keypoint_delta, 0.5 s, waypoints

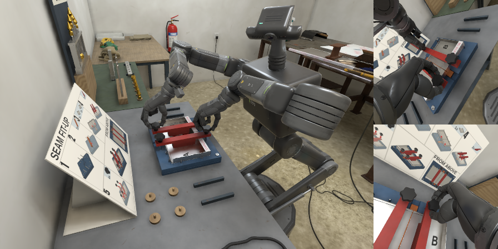R -118 457 699, 0 100 -1, -98 0 -17, 31, tips 12 24 124, 25 69 126, 6 70 125, -10 43 56, -22 42 51. L 88 457 683, 0 100 -1, 99 -1 -17, 31, tips 16 -24 124, 24 -70 125, 6 -70 126, -10 -43 56, -22 -42 51. Base. Camera 1353, 1 55 84, 100 -2 0

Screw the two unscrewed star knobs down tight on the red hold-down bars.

R501500499494499458505499546t501497500i500502500m500502500r500500499l500500500 L501500499468501478531500521t498491498i499505499m500506498r500500500l501501501 B500500500
